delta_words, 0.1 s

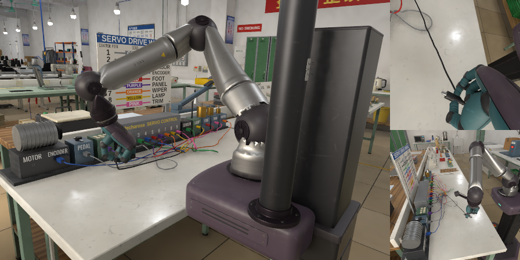R -220 298 743, -31 95 6, 91 28 29, 2, tips 18 34 106, 19 57 107, 7 45 63, -10 43 55, -22 42 51. Base. Camera 403, 1 25 97, 100 -4 0

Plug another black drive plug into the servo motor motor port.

R left 52 down 9 near 1 tipnear 1 ccw 13 tipleft 3 close 2t501509496i502490495m500500500r500500500l501499500 B500500500
